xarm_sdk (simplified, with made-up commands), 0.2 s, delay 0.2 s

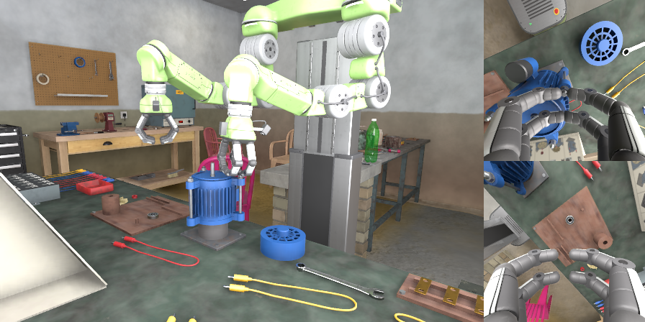R 522 -242 231, -5 -7 -100, 84 -55 0, 14, tips 19 -15 131, 18 15 130, -18 15 130, -18 -15 131. L 507 61 173, 8 -3 -100, 38 93 0, 6, tips 19 11 131, 18 -12 131, -18 -6 130, -18 6 130. Base. Camera 1076 573 356, -75 -64 -18, -65 76 1
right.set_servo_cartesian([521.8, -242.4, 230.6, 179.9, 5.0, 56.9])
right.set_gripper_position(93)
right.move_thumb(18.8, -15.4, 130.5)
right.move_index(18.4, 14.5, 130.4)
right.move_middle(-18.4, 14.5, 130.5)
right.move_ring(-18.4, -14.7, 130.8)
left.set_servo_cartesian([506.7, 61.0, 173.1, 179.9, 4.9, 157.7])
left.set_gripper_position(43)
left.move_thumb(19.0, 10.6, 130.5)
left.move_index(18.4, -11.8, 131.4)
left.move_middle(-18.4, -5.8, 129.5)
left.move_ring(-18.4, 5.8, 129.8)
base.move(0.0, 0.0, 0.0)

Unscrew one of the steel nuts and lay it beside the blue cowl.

right.set_servo_cartesian([522.8, -242.5, 230.5, 179.9, 5.0, 56.9])
right.set_gripper_position(97)
right.move_thumb(18.8, -15.4, 130.6)
right.move_index(18.4, 14.8, 130.6)
right.move_middle(-18.4, 14.8, 130.6)
right.move_ring(-18.4, -15.0, 130.9)
left.set_servo_cartesian([506.7, 76.0, 172.6, 179.9, 4.7, 210.1])
left.set_gripper_position(0)
left.move_thumb(18.0, 1.6, 124.6)
left.move_index(18.4, 4.6, 121.0)
left.move_middle(-18.4, 5.6, 122.1)
left.move_ring(-18.4, -5.7, 122.3)
base.move(0.2, 0.0, 0.0)
